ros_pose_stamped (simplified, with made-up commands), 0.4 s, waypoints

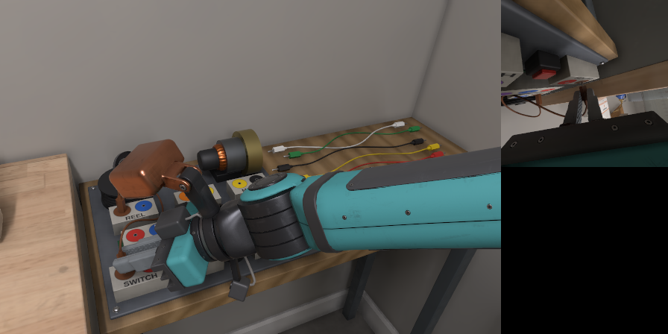R 431 486 54, 25 85 -47, -96 28 0, 11. Camera 52 408 461, 80 -18 -57, -18 -98 5
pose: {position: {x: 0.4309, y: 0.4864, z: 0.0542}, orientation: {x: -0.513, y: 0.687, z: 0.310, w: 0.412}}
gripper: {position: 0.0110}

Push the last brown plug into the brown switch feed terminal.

pose: {position: {x: 0.4303, y: 0.4864, z: 0.0365}, orientation: {x: -0.513, y: 0.688, z: 0.309, w: 0.410}}
gripper: {position: 0.0001}
